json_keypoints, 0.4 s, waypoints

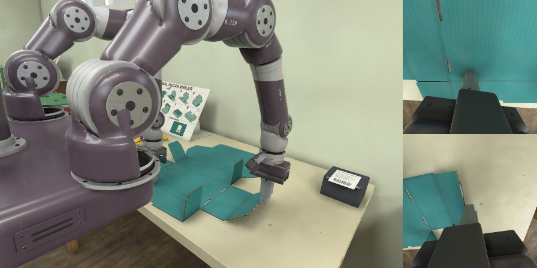R 473 -252 62, 1 -1 -100, 10 -99 1, 0. L 359 122 15, 0 0 -100, -10 -100 0, 0. Base. Camera -113 -510 451, 71 63 -32, 67 -74 5
{"right": {"points": [471.9, -251.4, 182.4, 471.9, -242.3, 62.4, 473.9, -262.2, 62.5]}, "left": {"points": [359.6, 121.8, 134.9, 358.3, 112.4, 14.8, 360.3, 132.3, 14.9]}, "base": [0.0, 0.0, 0.000]}

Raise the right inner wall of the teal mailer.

{"right": {"points": [467.4, -202.8, 203.4, 466.4, -190.3, 83.4, 468.9, -215.1, 83.4]}, "left": {"points": [359.5, 121.9, 128.7, 358.1, 112.3, 8.7, 360.1, 132.2, 8.8]}}
